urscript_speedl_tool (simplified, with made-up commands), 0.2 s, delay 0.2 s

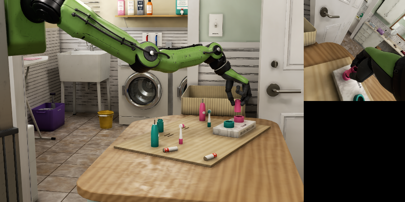R 327 322 1616, 3 100 0, 100 -3 7, 16, tips 15 30 124, 24 61 125, 6 62 125, -11 43 56. Base. Camera 1292, 0 19 98, 100 1 0

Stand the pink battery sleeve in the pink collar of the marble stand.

speedl(in_tool([-0.001, 0.003, 0.017, -0.01, 0.04, 0.02]), a=5)
rq_move(251)
set_thumb([0.000, 0.000, 0.000])
set_index([0.000, 0.000, 0.000])
set_middle([0.000, 0.000, 0.000])
set_ring([0.000, 0.000, 0.000])
set_base([0.000, 0.000, 0.00])
